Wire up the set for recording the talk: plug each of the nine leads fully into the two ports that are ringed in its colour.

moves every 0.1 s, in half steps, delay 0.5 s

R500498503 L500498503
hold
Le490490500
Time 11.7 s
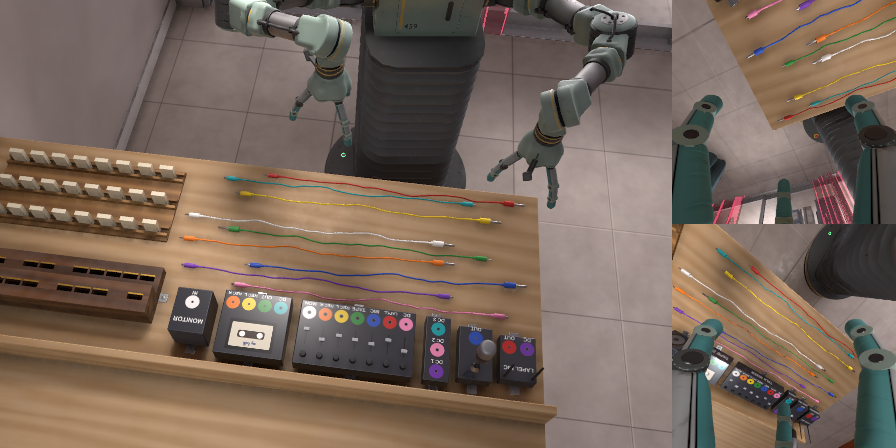C560 R505788490500600500600500500142t500418647i571541647m429541647e454749535 L617802458500600500400500500142t500582647i571459647m429459647e658751515

hold
Le489480504
Re504490501 L502496504
Re506482505
R505496497496494499500t500504500i497498500m503498500 L498496496495500503500t500496500i496502500m504502500
R521492465478470492500t500512500i490494500m510494500 L481488454471496513500t500488500i489506500m511506500
R540488429456440488500i490494500m510494500 L461478409446490528500t500488500i490506500m510506500
R558480400439416484500t500510499i491495499m509495499 L437458374428484544500t500490500i491506500m509506500
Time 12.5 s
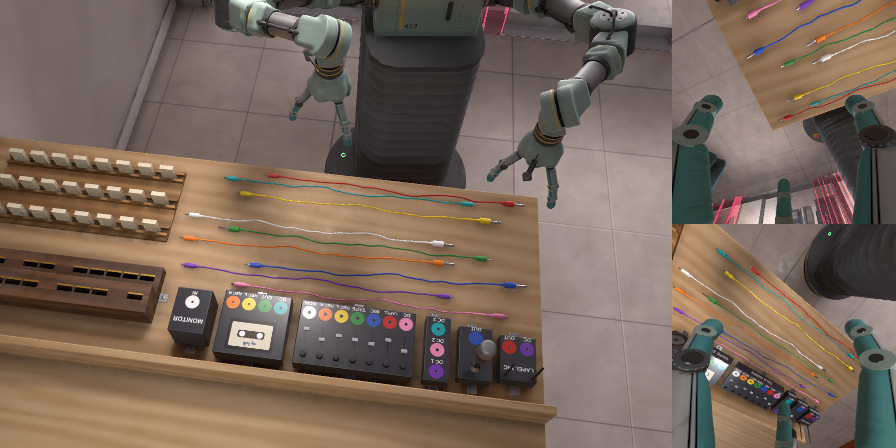C560 R504788490500600500600500500142t500418647i571541647m429541647e454749536 L617802458500600500400500500142t500582647i571459647m429459647e658749515

R572468389427406482500t500506500i491495500m509495500 L420436363419480558500t500494500i491506500m509506500
R583450392421404483500t500505500i490495500m510495500 L408404372421480572500t500495500i490506500m510506500
R591434401416406483500t500505500i490494500m510494500 L404378386422480583500t500495500i490505500m510505500
R595416412410410487500t500506500i490494500m510494500 L405350408429484594500t500494500i490505500m510505500
R597402424405414487500t500508500i490494500m510494500 L411330428432488599500t500493500i490505500m510505500
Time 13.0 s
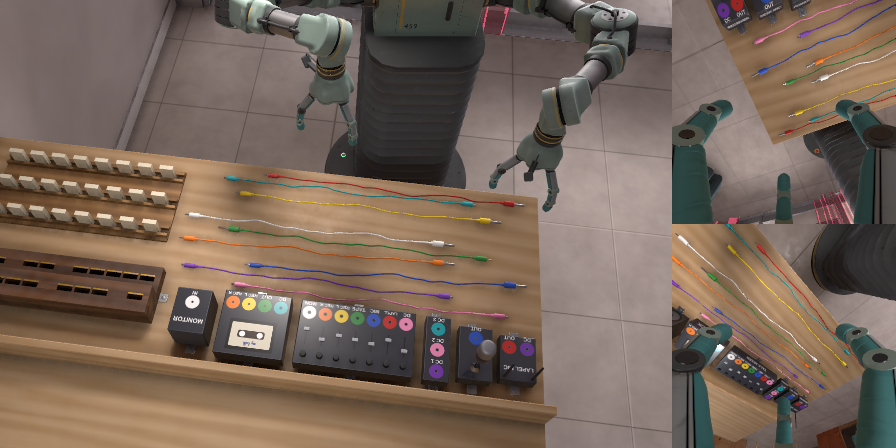C560 R508788484505599488598497518125t500430647i561535647m439535647e454747536 L613801449492599485400492498124t500570647i561465647m439465647e658749515

R599386439399420488500t500508500i490494500m510494500 L424312451432498597500t500492500i490506500m510506500
R596372452395426487500t500509500i490494500m510494500 L439302471427506590500t500491500i490506500m510506500
R589358469392434487500t500509500i490494500m510494500 L455296495415516570500t500491500i490506500m510506500
R578350483390442486500t500509500i489494500m511494500e509544479 L467300515403520550500t500491500i489506500m511506500
R561360498402456485500t500510500i489494500m511494500 L479326532405516531500t500490500i489506500m511506500
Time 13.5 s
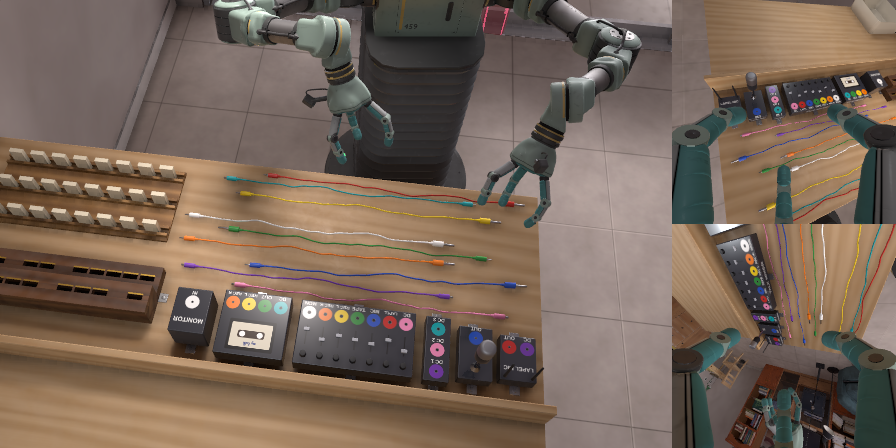C560 R522779464531583454573510567100t500438647i548528647m452528647e453755533 L595784426459571442414450500100t500562647i548472647m452472647e663761514

R545376508415468485500t500512500i489494500m511494500 L488358544416514522500t500488500i489507500m511506500
R531390515427478485500t500512500i489494500m511494500 L492384548428510516500t500488500i489507500m511507500
R525392520431482483500t500512500i489494500m511494500 L498396550438510519500t500487500i489506500m511506500
R521368538419480476500t500513500i495497500m505497500 L513398554452512533500t500487499i494503499m505503499
R519346556408478467500t500513500i495497500m505497500 L531400556468514549500t500487499i496502499m504503499
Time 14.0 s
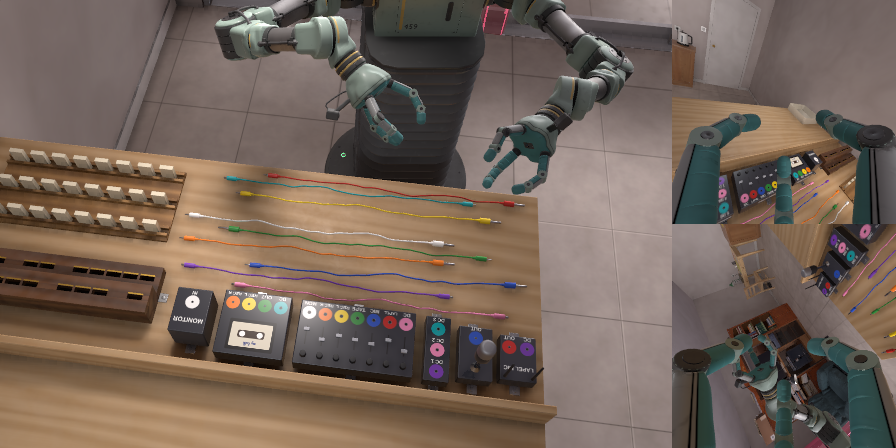C560 R542751452566535434536563569064t500453647i532518647m468518647e454763529 L581741420431499428455422543065t500547647i532482647m468482647e662773511

R509346574407478466500i498499499m502499499 L550418543493516559500t500495499i497502499m503502499e482544493
R503364582414480466500t500509496i485491493m515491493 L560438528514516563500t500492496i485509493m515509493
R493384585426484468500t500504500i499499500m501499500e539552467 L565452515526518563500t500497500i499501500m501500500e549464519
R476396571450484457500t500508497i491495496m509495496e540558463 L577458506537520571500e558444527
R454402553477482443500t500498502i506503503m494504503e530544476 L594466499546524583500i507496503e554454528
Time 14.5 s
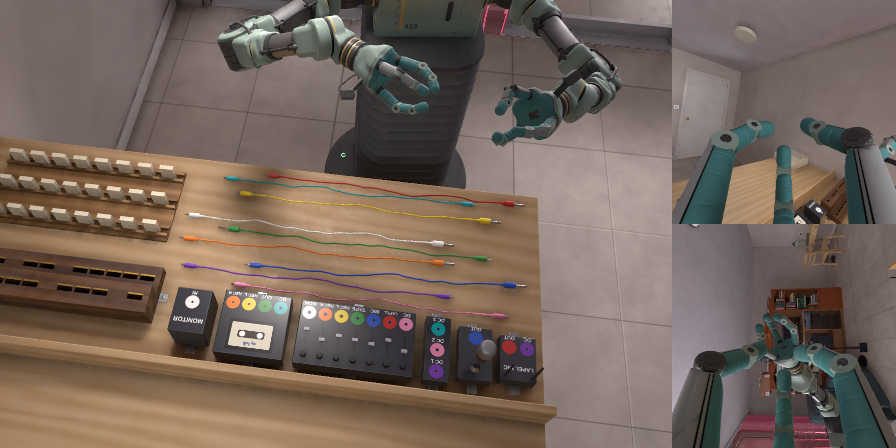C560 R548730455577498437535585539033t500470647i518511647m482511647e455769526 L580719428429462441469442575032t500530647i518489647m482489647e658781509

R440422526504482438500t500499501i505503502m495503502 L596478490547522582500t500499499i498501499m502501499
R436444500522484441500 L587492485542518572500t500487493i482510489m518511489
R437462482532486448500 L573498487535512559500t500499500i499500500m501501500
R438472475536488452500 L563500489531510554500t500493498i493504496m507504496
R426482458545490444500 L571506488533510561500t500505504i510494505m491494505
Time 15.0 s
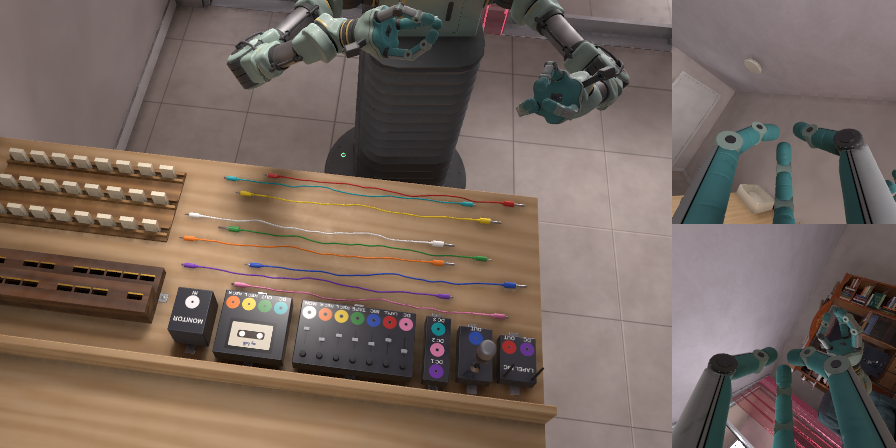C560 R548700471577448464554584495010t500484645i510506644m490506644e460778521 L593705432446438443508429570019t500520646i514492646m486492646e663780511

R407494437557490433500 L589520482540512574500i508495504m492495504
R386516412571494421500 L606538478549512589500t500505503
R373542397582496415500 L615558475554510598500
R371576390589502413500e487498513 L611580477559508602500
R376608392592506415500e488502511 L605600482561506603500
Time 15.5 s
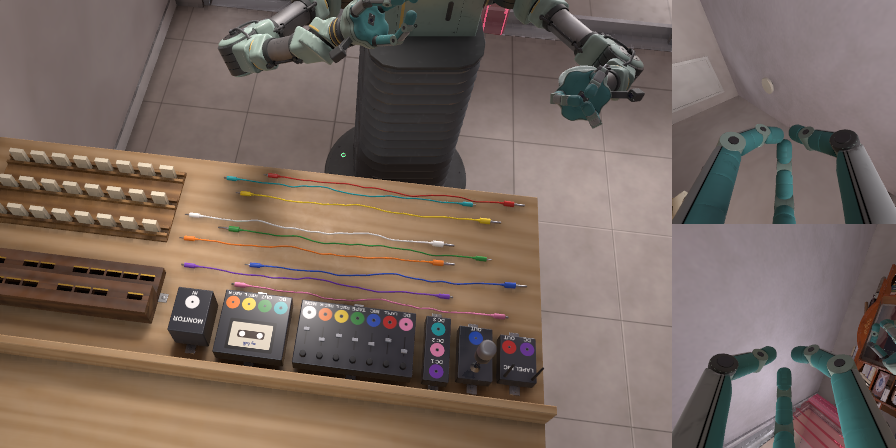C560 R535690469557428462581558512020t500482646i516509647m484509647e455773526 L610704429468436431548426547004t500514643i507496642m493496642e670776515

R383640403596512420500e490504510 L599618493563500603500
R391664419597518424500e491506508 L596636506565490601500
R402686443598524433500e492506507 L592650523567482598500e496544499
R414700469599528441500e493506505 L582666541571476594500e491548498
R428708496600528453500e492502507 L568676563576472587500e499536502
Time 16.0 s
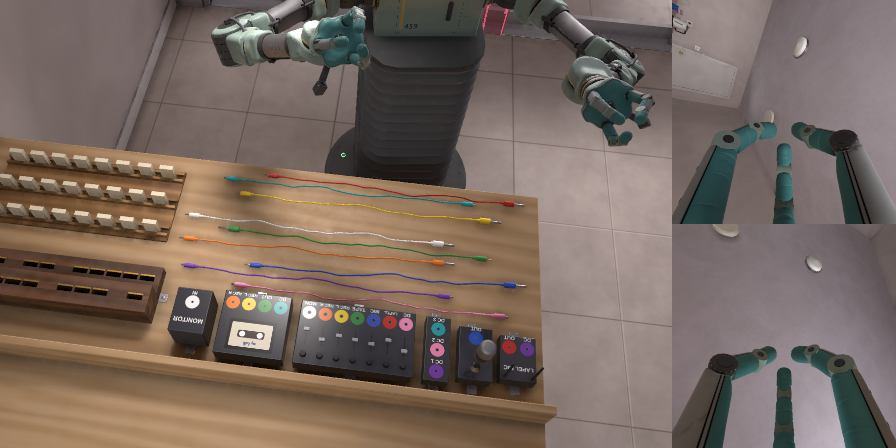C560 R511696451520433428596498529021t500482646i516509647m484509647e451770530 L631714423497453412587456520021t500518647i516491647m484491647e673781517

R445710523602526459500e492498509 L551680583579470580500e499534504
R462702547600522468500 L532672600580470570500e503524505
R479682568594516476500 L519652610576474559500
R490664582590510481500 L505630615571478550500e540482527
R502650599588504484500 L496616623570480544500e574436552
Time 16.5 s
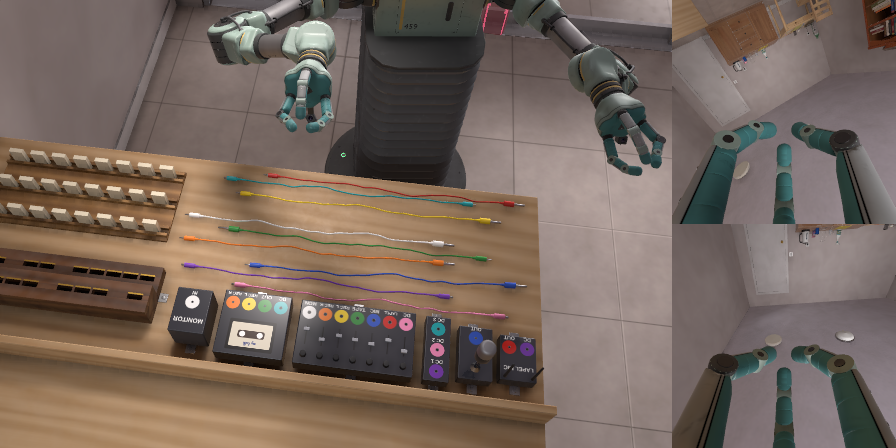C560 R490731437487487402582443497021t500482646i516509647m484509647e449771533 L650743424520502402597512520021t500519647i516491647m484491647e674790517

R509644616592500485500 L492608637572482541500e593406570
R519634639597494486500e495484509 L487604659579482539500e588396576
R527626661604488486500e493474518 L482598678583486537500e576400577
R528596644587486488500 L482574655571488530500e555418565
R519556598559490491500 L487544605549492519500
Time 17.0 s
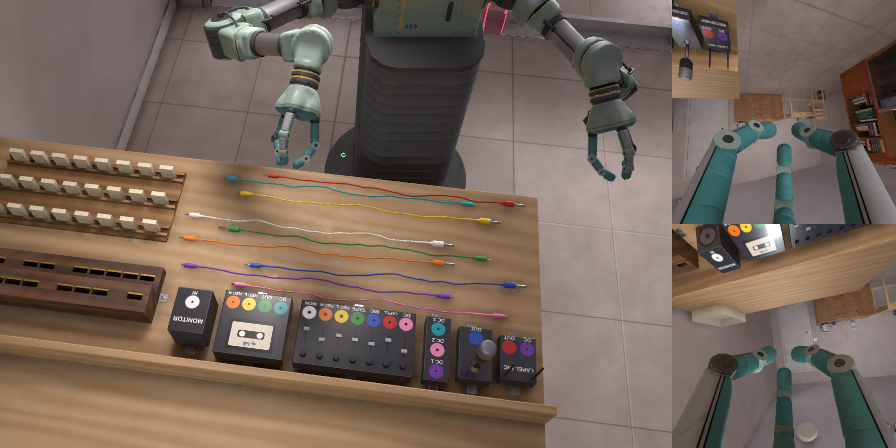C560 R483767445479546414568443453021t500482646i516509647m484509647e446770536 L655775441523554419582534546021t500519647i516491647m484491647e676795520

hold
L498506519
R502500504
hold
hold
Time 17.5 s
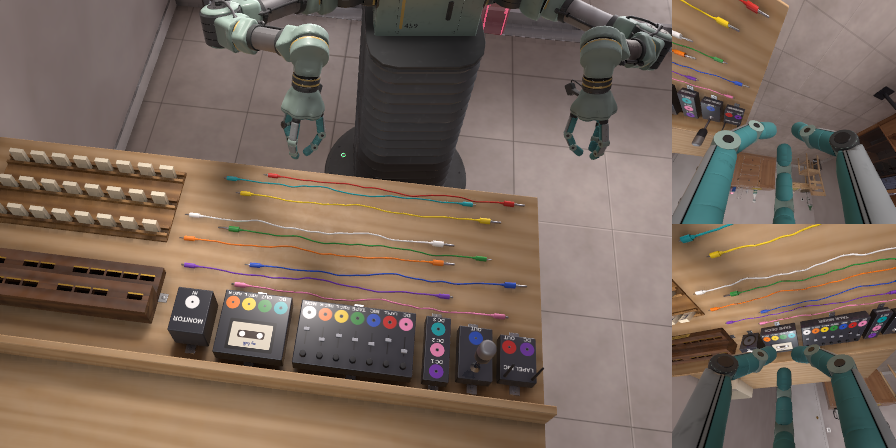C560 R488796474489591461566477429021t500482646i516509647m484509647e444766540 L651797474511591461569521569021t500519647i516491647m484491647e693777534

hold
R501496506 L501494506
R501494506
hold
hold
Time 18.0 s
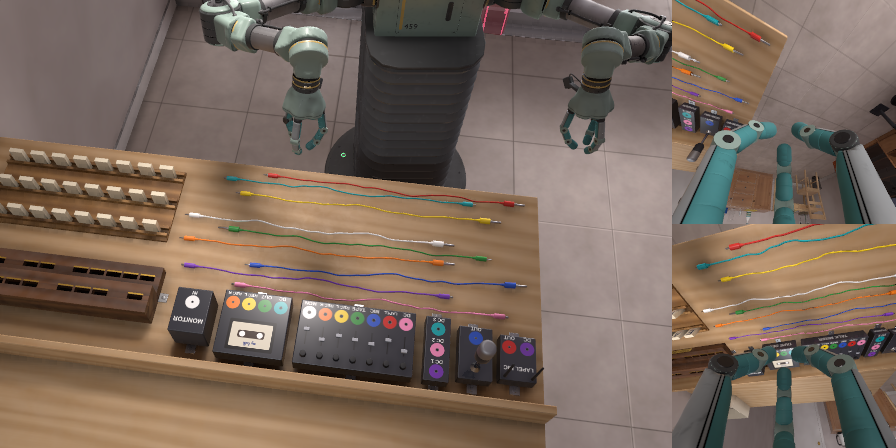C560 R488798478491594468567482428021t500482646i516509647m484509647e443764541 L651798478509594468567518572021t500519647i516491647m484491647e695773536

hold
hold
R500498503 B503494497
B509483492
B517469485
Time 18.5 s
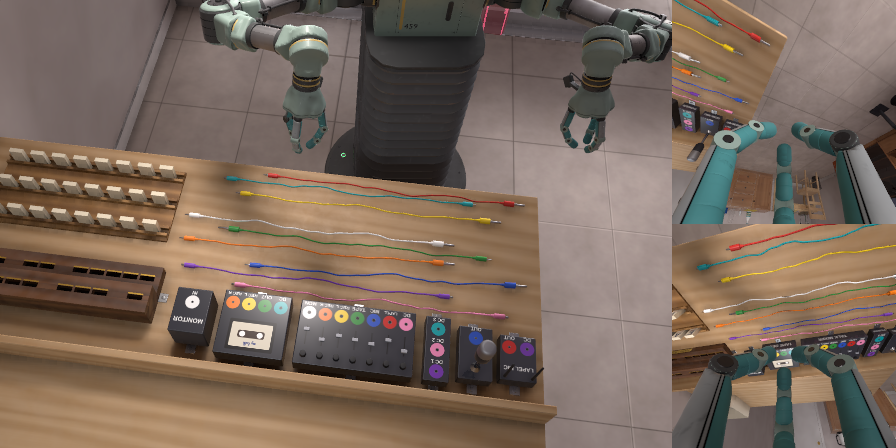C560 R489798478491594468567482428021t500482646i516509647m484509647e443764541 L651798478509594468567518572021t500519647i516491647m484491647e695773537

B523457480
B527447475
B529442473
B530442473
B528447475
B524454479
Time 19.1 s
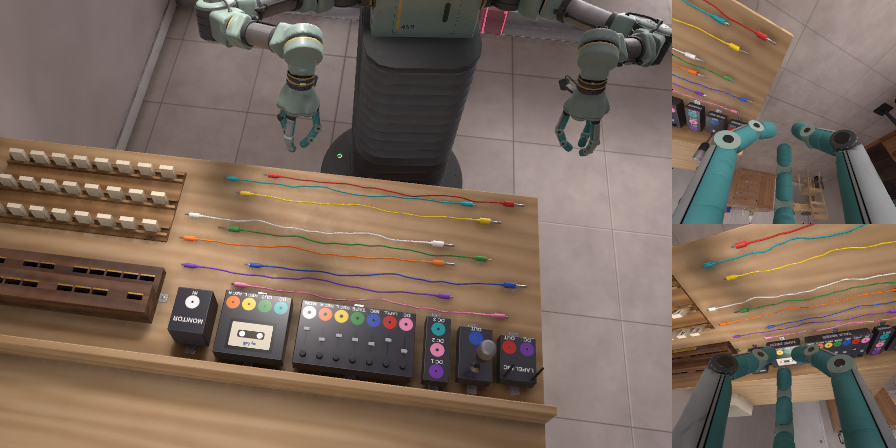C560 R483797478490594468566482427021t500482646i516509647m484509647e436764540 L645798474508594468568519571021t500519647i516491647m484491647e687773531

L511498506 B518465483
B512478489
hold
hold
hold
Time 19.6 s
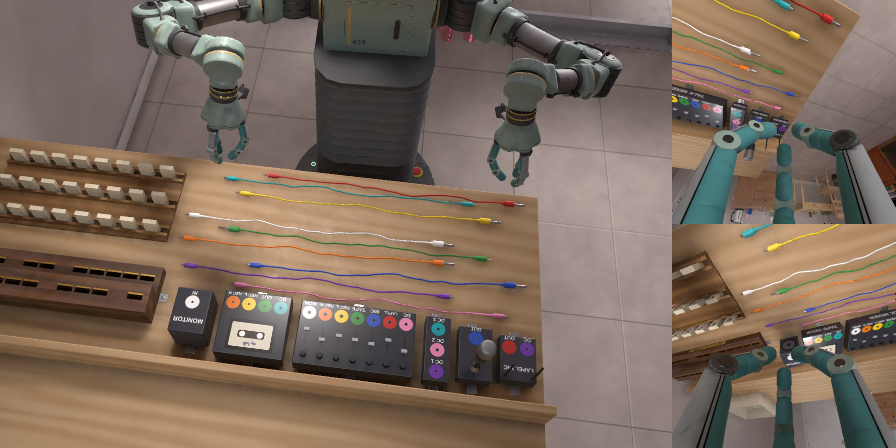C560 R441799471488594469558482421021t500482646i516509647m484509647e404764539 L602798453506594468575517564021t500519647i516491647m484491647e653773507

hold
hold
hold
hold
hold
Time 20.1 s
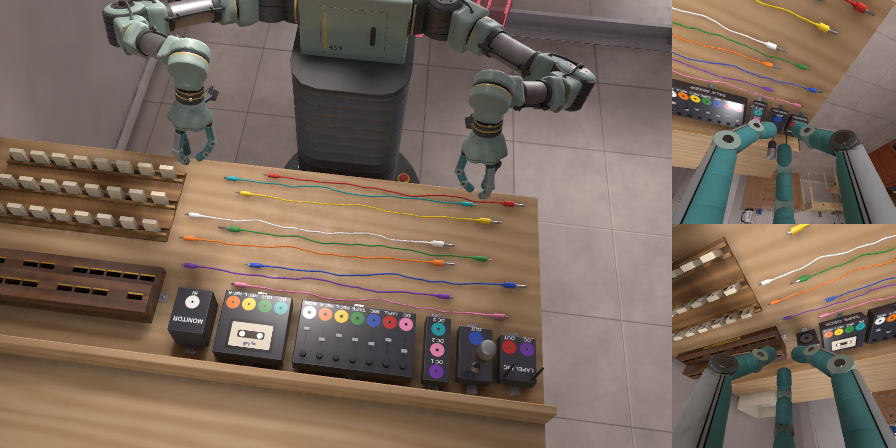C560 R427798471487594470556482419021t500482646i516509647m484509647e391764539 L588798447505594467577517562021t500519647i516491647m484491647e640773500

hold
hold
R502502501 L500502503
R499514502e502518494 L499514502e495520496
R499532502e502536494 L499530502e495536496
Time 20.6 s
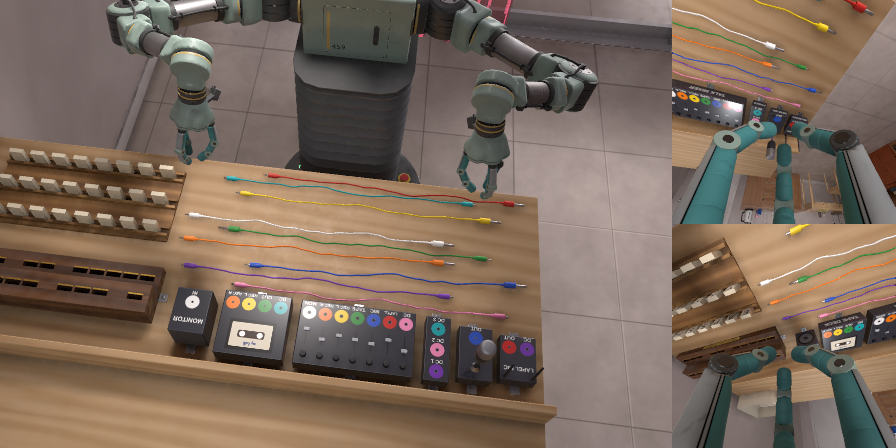C560 R427798471487594470556482419021t500482646i516509647m484509647e392764539 L588798447505594467577517562021t500519647i516491647m484491647e640773499

R500550503e501552496 L499550502e495554496
R500562503e501562496 L500564503e498564496
R502558501e501560496 L500560503e497562497
R500558503e501560496 L500558503e497560497
R500550503e503556497 L500550503e497556497
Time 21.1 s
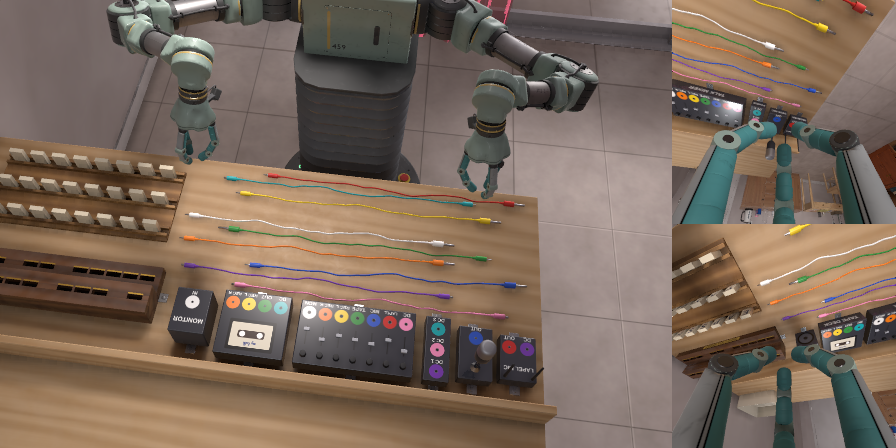C560 R428798471487594470556482419021t500482646i516509647m484509647e391765539 L588798448505594467577518562021t500519647i516491647m484491647e640773499

R500554503e503558497 L500552503e495558496
R500554503e504560495 L500554503e495560496
R500560503e502564494 L500558503e495564496
R502556501e502562494 L500556503e495562496
R500556503e502560494 L500554503e495560496
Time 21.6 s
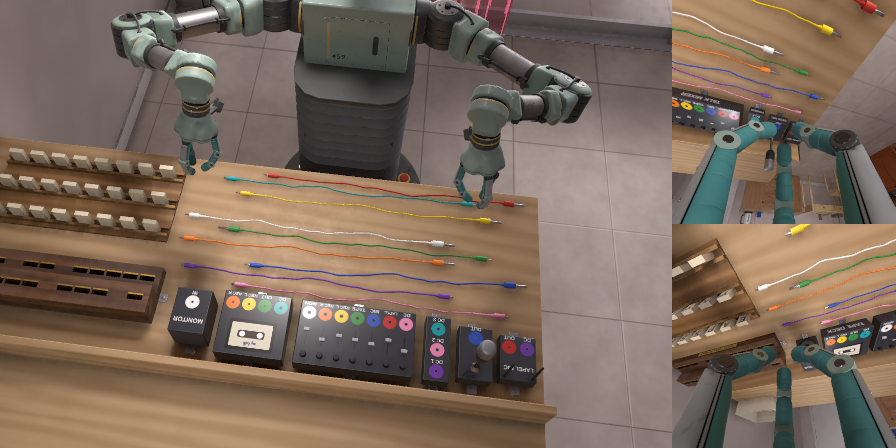C560 R427810471487594470556482419021t500482646i516509647m484509647e391775539 L588810447505594467577518562021t500519647i516491647m484491647e640784499

R500550503e504556495 L500550503e495556496
R500542503e504550495 L500542503e495550496
R500526503e504536495 L500526503
hold
hold
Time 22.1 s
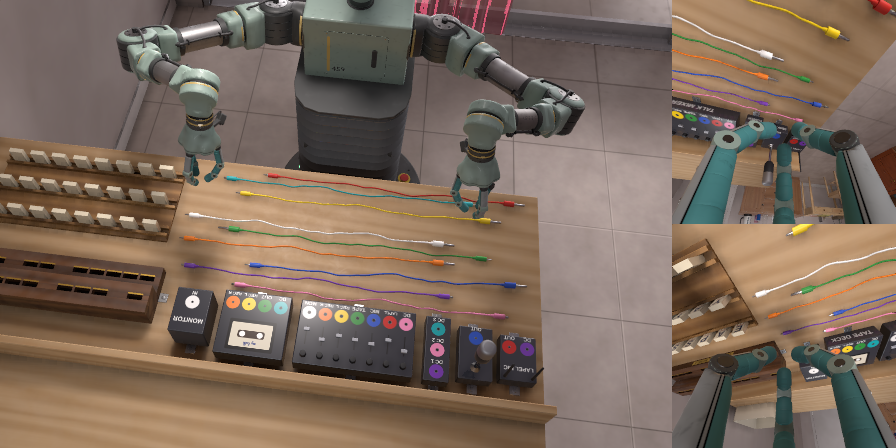C560 R427820471487594470556482419021t500482646i516509647m484509647e391787539 L588820448505594467577518562021t500519647i516491647m484491647e640796499

hold
hold
hold
R504512485508490506500 L487512487506510492500
R505526468517480514500 L473526470514520483500e458492463
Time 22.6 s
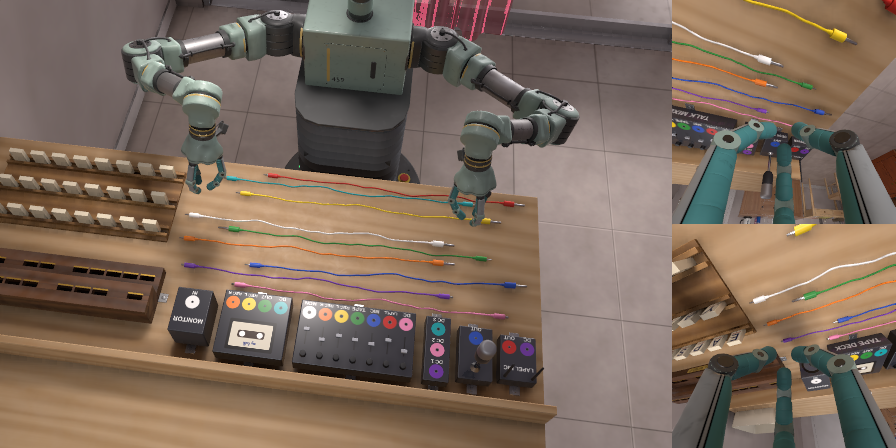C560 R427829471487594470556482419021t500482646i516509647m484509647e391795539 L588829448505594467577518562021t500519647i516491647m484491647e640804499

R510544444530466524500 L454546449524534470500e421480439
R512558425539456532500 L439558435529542461500e396474426
R515568415545450534500 L431566426534550455500e375484419
R516570410548446536500 L427570422535554454500e352488416
R518572411547446538500 L427572422536556452500e340500421
R519574413547444538500 L425574424536556452500e326514429
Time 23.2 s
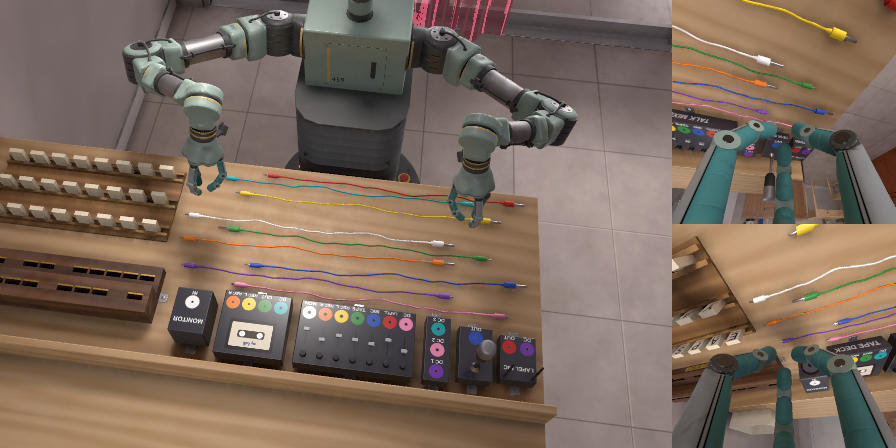C560 R428830469486595472559486421021t500482646i516509647m484509647e393795537 L587830446506595469579514559021t500519647i516491647m484491647e638804497

R517570416545446537500e630548400 L428570426535554454500e320524439
R516566420542450534500e631550411 L432566432532550457500
R513554433534458531500 L443554443527542463500
R512542450527466524500 L454542458521534471500
R507524472517478517500 L472526477
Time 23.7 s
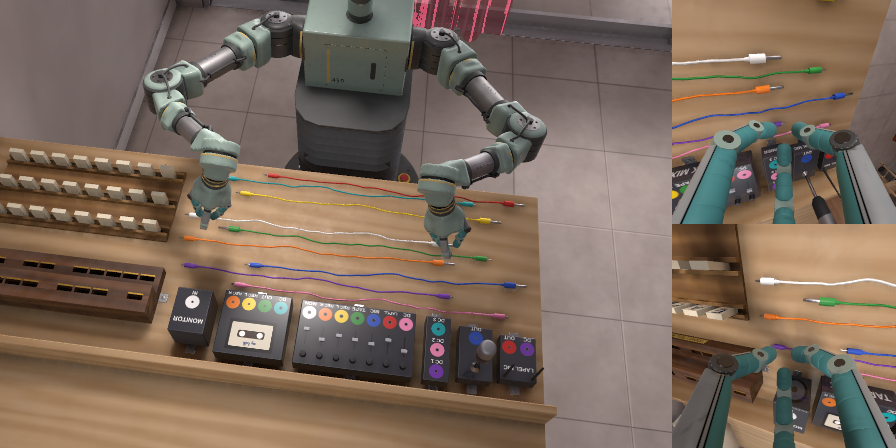C560 R429843453471595494581521445021t500482646i516509647m484509647e409799516 L574843433527595485593479530021t500519647i516491647m484491647e614800483

R504510488 L486512491505512491500
hold
hold
hold
hold
